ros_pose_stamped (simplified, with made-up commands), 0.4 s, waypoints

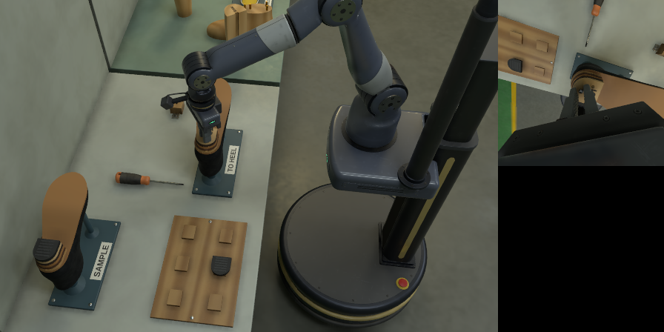R 512 185 1037, 0 0 -100, 57 -82 0, 14. Base. Camera 291 1036 2067, 7 -60 -80, -99 -13 0
pose: {position: {x: 0.5120, y: 0.1848, z: 1.0375}, orientation: {x: -0.955, y: -0.297, z: -0.003, w: 0.002}}
gripper: {position: 0.0136}
base: {forward: 0.0000, left: 0.0000, turn_left: 0.000}

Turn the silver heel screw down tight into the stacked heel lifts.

pose: {position: {x: 0.5122, y: 0.1847, z: 1.0371}, orientation: {x: -0.789, y: -0.614, z: -0.003, w: 0.002}}
base: {forward: 0.0001, left: -0.0005, turn_left: 0.000}
